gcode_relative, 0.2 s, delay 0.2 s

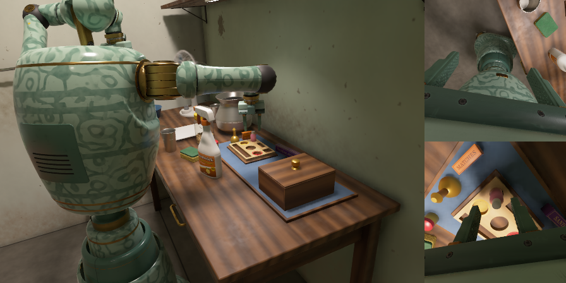R 545 -394 94, 1 0 -100, 16 -99 0, 49. L 341 78 389, 0 0 -100, 0 -100 0, 110. Base. Camera -656 -639 560, 86 32 -39, 31 -95 -9

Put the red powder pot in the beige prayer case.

T1 G91 G1 X-12.3 Y39.2 Z-3.3
